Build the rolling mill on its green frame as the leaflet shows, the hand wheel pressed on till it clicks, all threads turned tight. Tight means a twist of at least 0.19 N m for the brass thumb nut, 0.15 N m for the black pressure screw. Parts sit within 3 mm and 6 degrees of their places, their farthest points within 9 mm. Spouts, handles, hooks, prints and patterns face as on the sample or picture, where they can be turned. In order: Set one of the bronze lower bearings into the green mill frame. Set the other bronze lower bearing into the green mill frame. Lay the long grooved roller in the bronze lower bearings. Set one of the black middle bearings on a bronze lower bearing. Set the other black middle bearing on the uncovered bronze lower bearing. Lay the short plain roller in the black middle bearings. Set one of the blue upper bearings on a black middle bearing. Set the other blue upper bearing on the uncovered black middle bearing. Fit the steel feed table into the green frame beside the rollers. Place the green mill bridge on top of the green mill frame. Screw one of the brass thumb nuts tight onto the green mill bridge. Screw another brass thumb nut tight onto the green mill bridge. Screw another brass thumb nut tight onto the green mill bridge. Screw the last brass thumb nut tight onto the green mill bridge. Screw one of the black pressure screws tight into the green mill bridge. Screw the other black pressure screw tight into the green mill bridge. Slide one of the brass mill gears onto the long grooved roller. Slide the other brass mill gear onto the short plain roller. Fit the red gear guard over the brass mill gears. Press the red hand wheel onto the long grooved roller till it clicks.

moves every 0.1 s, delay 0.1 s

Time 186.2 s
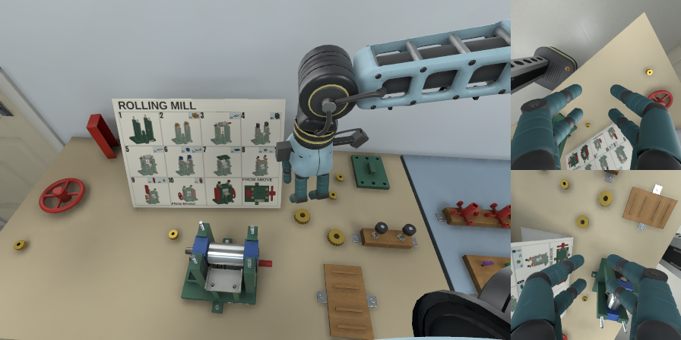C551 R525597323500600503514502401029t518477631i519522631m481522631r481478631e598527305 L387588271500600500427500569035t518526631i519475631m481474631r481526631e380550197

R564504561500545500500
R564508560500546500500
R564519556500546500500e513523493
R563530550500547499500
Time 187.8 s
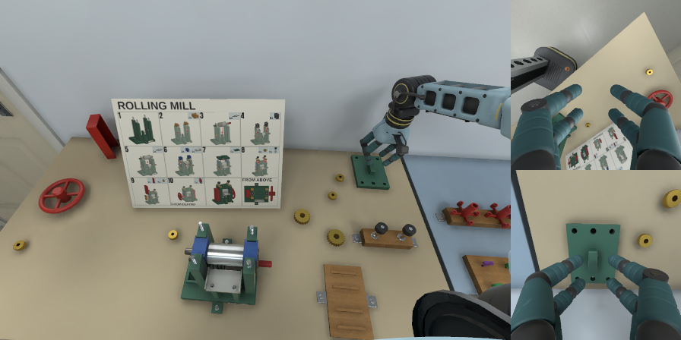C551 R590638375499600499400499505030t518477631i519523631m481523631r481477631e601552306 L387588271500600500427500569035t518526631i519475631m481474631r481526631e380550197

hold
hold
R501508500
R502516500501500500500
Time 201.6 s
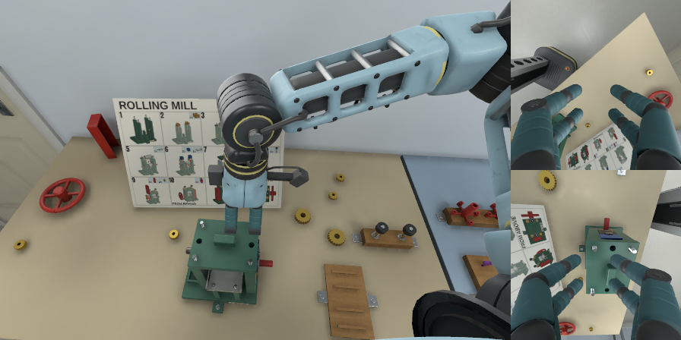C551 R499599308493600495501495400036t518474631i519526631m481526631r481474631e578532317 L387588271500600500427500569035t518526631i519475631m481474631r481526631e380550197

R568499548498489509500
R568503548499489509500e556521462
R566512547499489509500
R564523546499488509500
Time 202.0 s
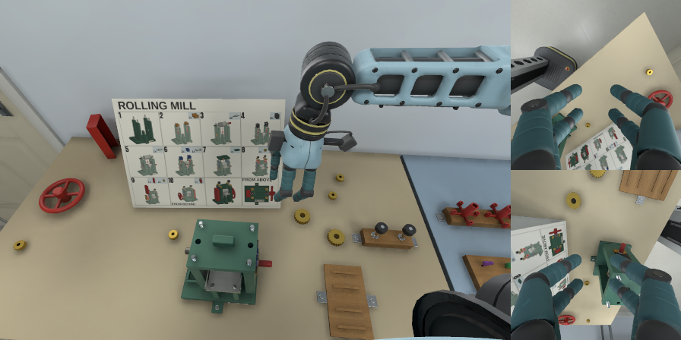C551 R518598323483598490514493401035t519474631i519526631m481526631r481474631e601539306 L387588271500600500427500569035t518526631i519475631m481474631r481526631e380550197

R558538541499488510500
R552552537500488510500
R545562531501489510500
R540569527501490509500
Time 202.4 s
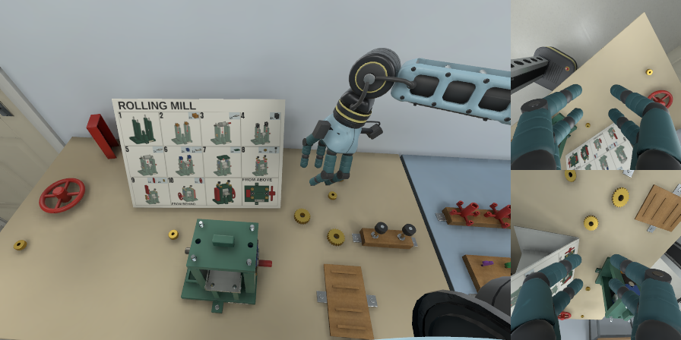C551 R536608337474595486527493404035t519474631i519526631m481526631r481474631e610546298 L387588271500600500427500569035t518526631i519475631m481474631r481526631e380550197

R537571525501490509500
R534572524501490509500
R531565521502491508500
R526554517502493507500e487516513
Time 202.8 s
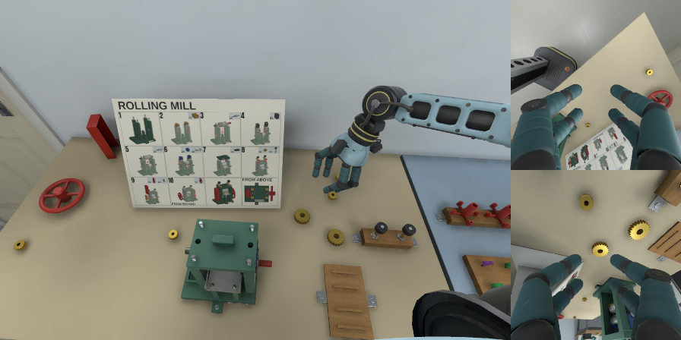C551 R547629346465592481539496408035t519474631i519526631m481526631r481474631e610553299 L387588271500600500427500569035t518526631i519475631m481474631r481526631e380550197

R518536511
hold
hold
R501502500
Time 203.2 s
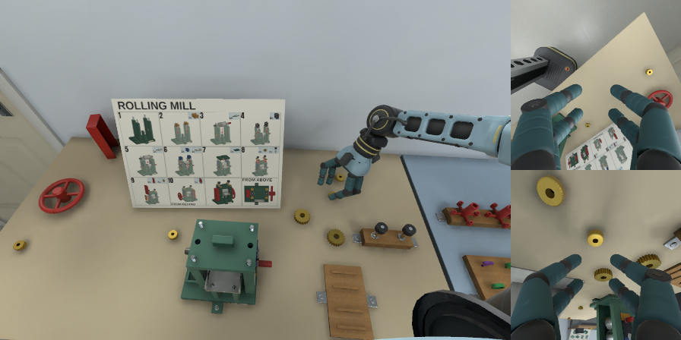C551 R554643350461590480545499410035t519474631i519526631m481526631r481474631e606557302 L387588271500600500427500569035t518526631i519475631m481474631r481526631e380550197

hold
hold
hold
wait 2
R499500499
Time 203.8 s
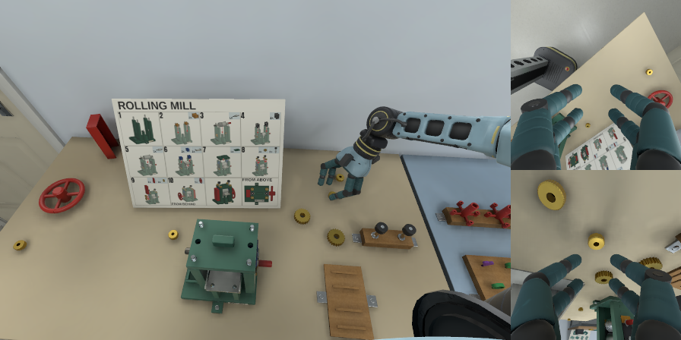C551 R554644351461590481544500410035t519474631i519526631m481526631r481474631e606557302 L387588271500600500427500569035t518526631i519475631m481474631r481526631e380550197

hold
hold
hold
R501508499500499500500
R502517499
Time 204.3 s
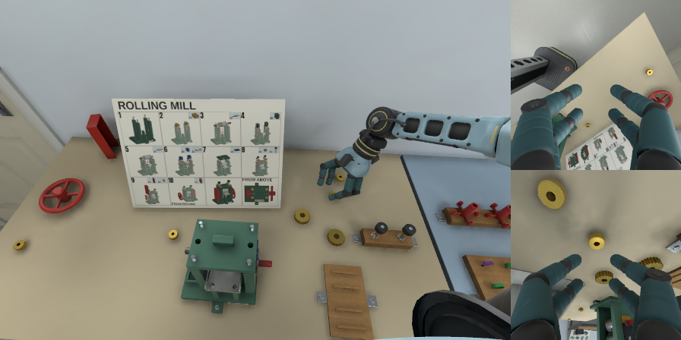C551 R554644351461590481544500410035t519474631i519526631m481526631r481474631e606557302 L387588271500600500427500569035t518526631i519475631m481474631r481526631e380550197

R502522499
R502522499
R501515499
Rt500506500i500495500m500494500r500505500
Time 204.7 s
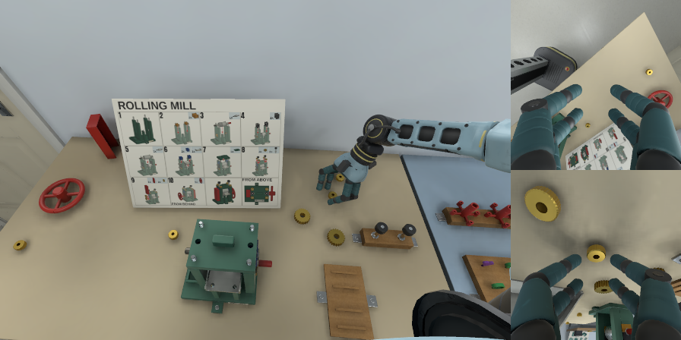C551 R554650351461590480545500411035t519474631i519526631m481526631r481474631e604559303 L387588271500600500427500569035t518526631i519475631m481474631r481526631e380550197

Rt500511500i500489500m500489500r500511500
Rt500506500i500494500m500495500r500506500
Rt500505498i500493498m500493498r500507498
Rt500509496i500487495m500487495r500512495
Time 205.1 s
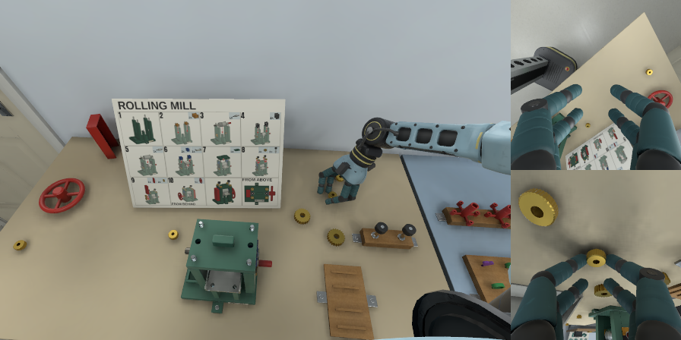C551 R554652351461590480545500411021t519482631i519519631m481519631r481481631e604560304 L387588271500600500427500569035t518526631i519475631m481474631r481526631e380550197

Rt500514495i500480492m500480492r500519493
Rt500513495i500480492r500516494
Ri500479492
hold
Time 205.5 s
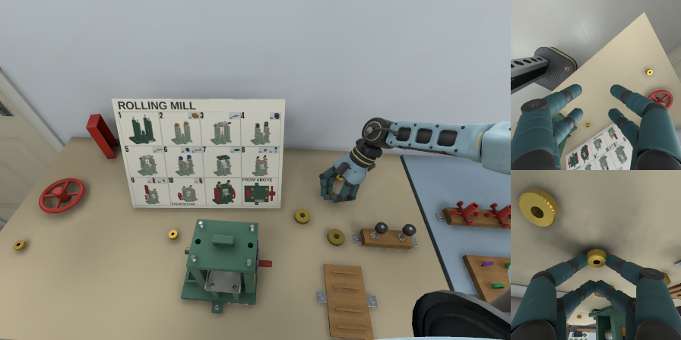C551 R554652351461590480545500411018t519484630i519518630m481506626r481494626e603560304 L387588271500600500427500569035t518526631i519475631m481474631r481526631e380550197

hold
hold
hold
R500491499
R500482499501498500500
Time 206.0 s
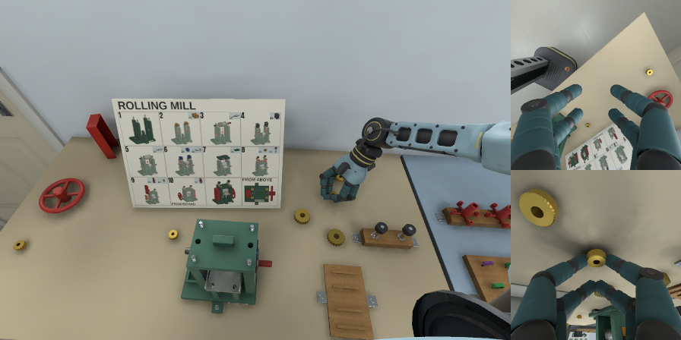C551 R554652351461590480545500411017t519484630i519518630m481506626r481494626e604560304 L387588271500600500427500569035t518526631i519475631m481474631r481526631e380550197

R496470497505490501500
R491461494510479501500
R486456492516468502500
R482456490520460502500
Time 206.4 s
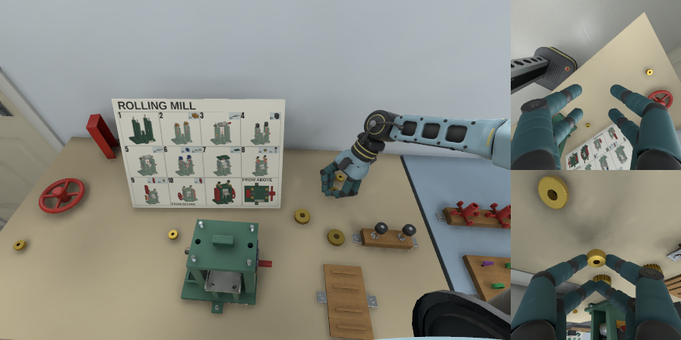C551 R553644350462591481553504415017t519484630i519518630m481506626r481494626e606557302 L387588271500600500427500569035t518526631i519475631m481474631r481526631e380550197

R480458489522455502500
R479459489523454502500
R479459489524453502500e508489492
R480459488524453502500e508489492
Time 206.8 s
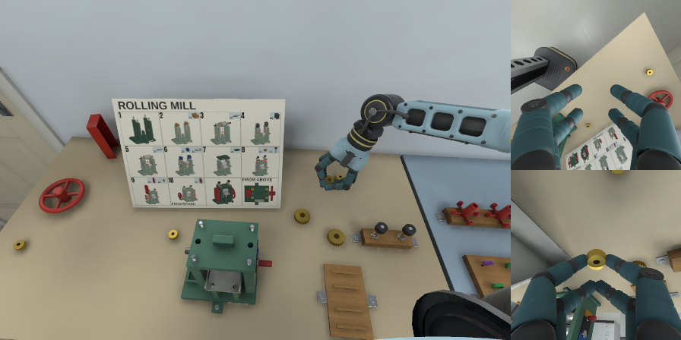C551 R547631348468594486584521450017t519484630i519518630m481506626r481494626e610553298 L387588271500600500427500569035t518526631i519475631m481474631r481526631e380550197

R480459488524453502500e506489491
R480459488523452502500
R480460488522452501500
R480460488522452500500
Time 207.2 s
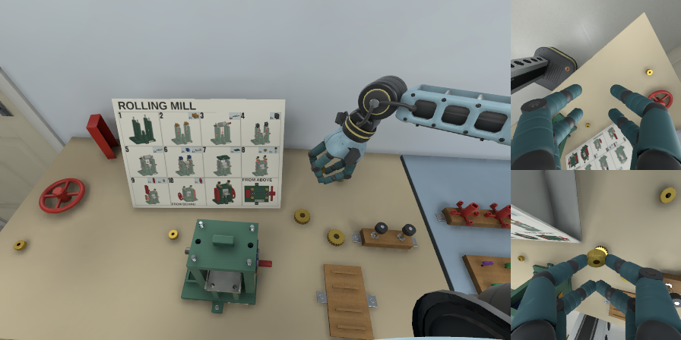C551 R541618344471595496595530505017t519484630i519518630m481506626r481494626e612550296 L387588271500600500427500569035t518526631i519475631m481474631r481526631e380550197

R479461488522452498500
R478461488522452496500
R476466486521452494500
R473472485520452493500
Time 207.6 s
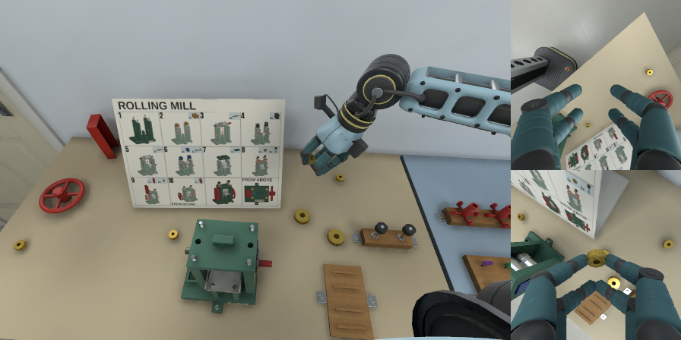C551 R534605341472596504578520559017t519484630i519518630m481506626r481494626e612548295 L387588271500600499427500569035t518526631i519475631m481474631r481526631e380550197

R469480483519452492500e484487517
R465488481519452491500
R462494480519452490500
R460497478518452489500
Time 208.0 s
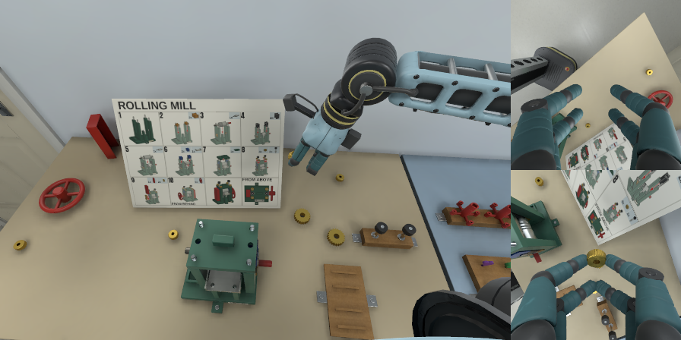C551 R525598336476596512537498593017t519484630i519518630m481506626r481494626e608544300 L387588271500600500427500569035t518526631i519475631m481474631r481526631e380550197

R459498478518452489500
R459499478518452488500
R459500478517452487500e462485526
R460500478517452486500
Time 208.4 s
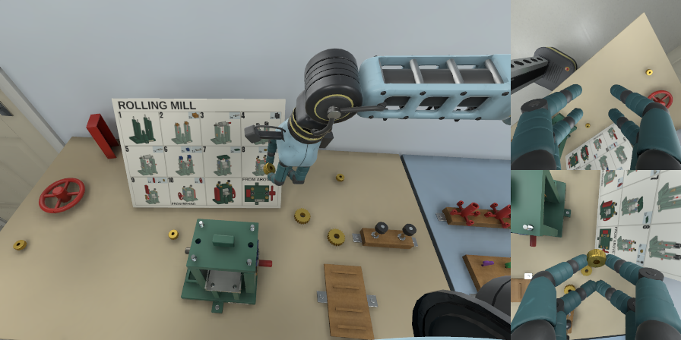C551 R512597330480596520484477596017t519484630i519518630m481506626r481494626e599541308 L387588271500600500427500569035t518526631i519475631m481474631r481526631e380550197

R460499478516452485500t500512496i500479491
R459499478515452483500
R459499478515453482500
R459499478514453481500
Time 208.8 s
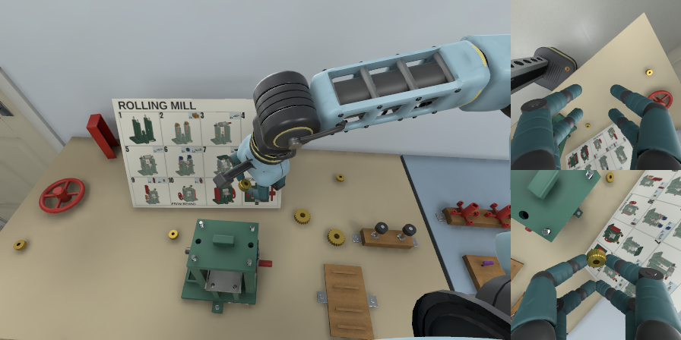C551 R499597323483595528434468568017t519484630i519518630m481506626r481494626e584536316 L387588271500600500427500569035t518526631i519475631m481474631r481526631e380550197

R460499478514453480500
R460499478514453479500
R460501478514454479500e437484499
R461503479513456480500
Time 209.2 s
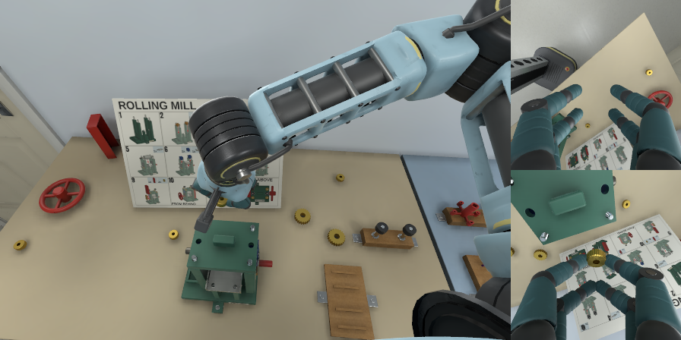C551 R486597317488593535404480521017t519484630i519517630m481506626r481494626e564531319 L387588271500600499427500569035t518526631i519475631m481474631r481526631e380550197

R471510483510466485500
R482516489506478490500
R493514494503488496500
hold
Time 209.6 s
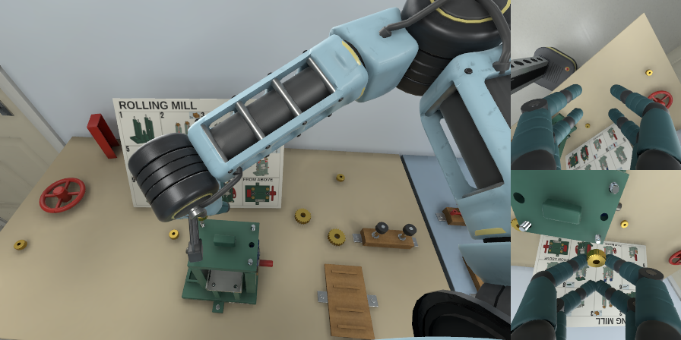C551 R476600312490590542402498480017t519484630i519517630m481506626r481494626e549528318 L387588271500600500427500569035t518526631i519475631m481474631r481526631e380550197

R501503498
hold
hold
hold
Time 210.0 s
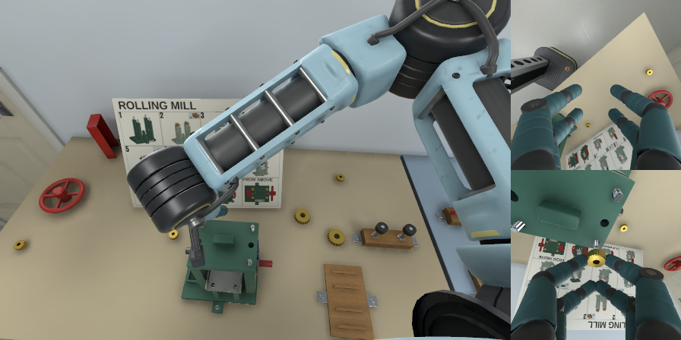C551 R475602311489590542403500475017t519484630i519517630m481506626r481494626e547529318 L387588271500600500427500569035t518526631i519475631m481474631r481526631e380550197

hold
R501501500499500500500
R502502500498501499500
R501504500497501499500
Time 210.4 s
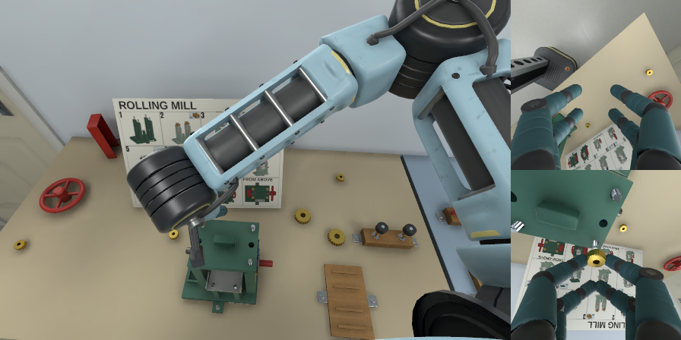C551 R475602311489590542403500475017t519484630i519517630m481506626r481494626e547529318 L387588271500600500427500569035t518526631i519475631m481474631r481526631e380550197

R501505499
R501506499498500500500
R501506499
R502506500499500500500
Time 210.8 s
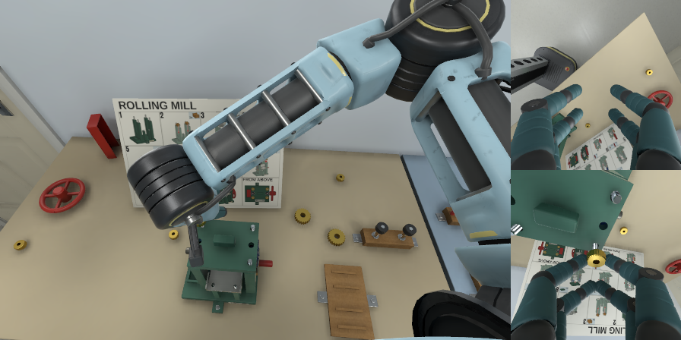C551 R474604311490591540403500476017t519484630i519517630m481506626r481494626e547530318 L387588271500600500427500569035t518526631i519475631m481474631r481526631e380550197

R502506500
R502506499
R501499500
hold
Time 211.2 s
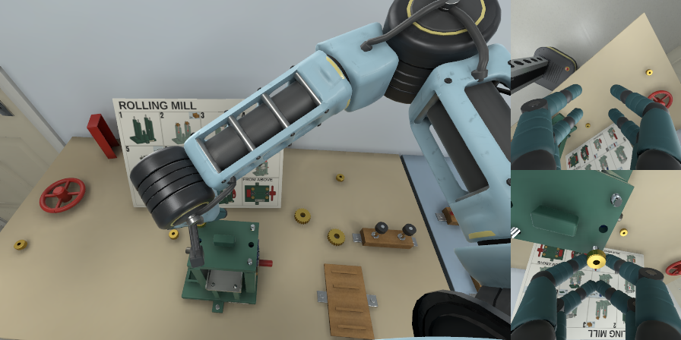C551 R474605311490591539403500476017t519484630i519517630m481506626r481494626e547531319 L387588271500600500427500569035t518526631i519475631m481474631r481526631e380550198

hold
hold
hold
hold
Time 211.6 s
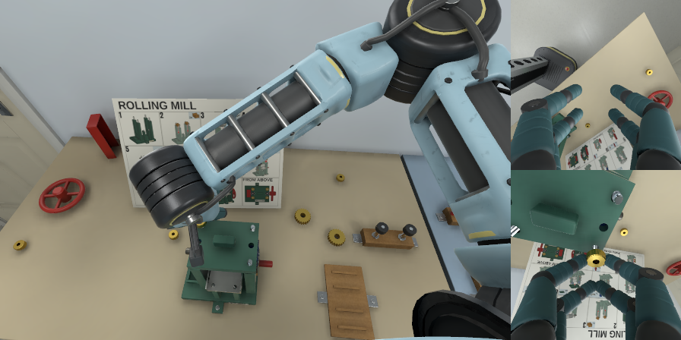C551 R474605311490592539403500476017t519484630i519517630m481506626r481494626e547531318 L387588271500600499427500569035t518526631i519475631m481474631r481526631e380550197

R502494499
R503491498
R503491498
hold
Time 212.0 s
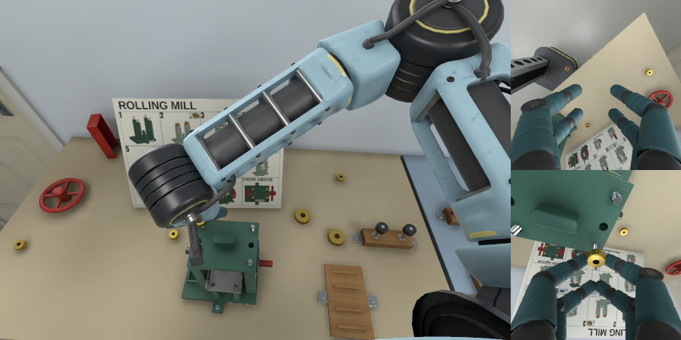C551 R475604311490592539403500476017t519484630i519517630m481506626r481494626e547530319 L387588271500600500427500569035t518526631i519475631m481474631r481526631e380550197

Ri500479490
hold
hold
hold
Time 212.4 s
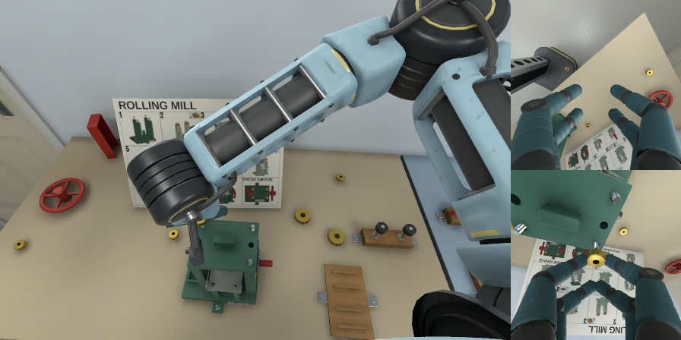C551 R475602311490592539403500476017t519484630i519517630m481506626r481494626e548530319 L387588271500600500427500569035t518526631i519475631m481474631r481526631e380550197

hold
R502499499
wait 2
R502500500
R501502501500499500500
R501504501
R500505501499499499500
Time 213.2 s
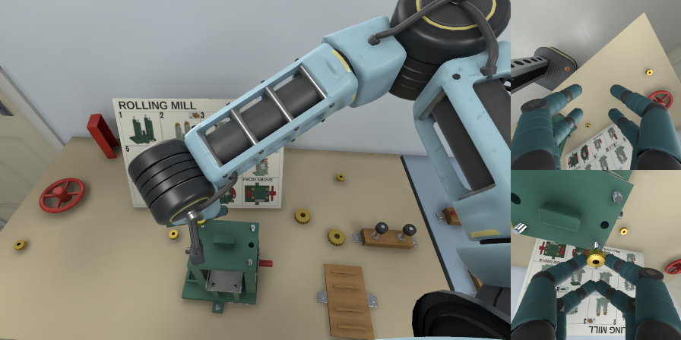C551 R475603311490592539403500475017t519483631i519517630m481506626r481494626e548530319 L387588271500600500427500569035t518526631i519475631m481474631r481526631e380550197

R501506501
R501506500
R501507499
R501506499
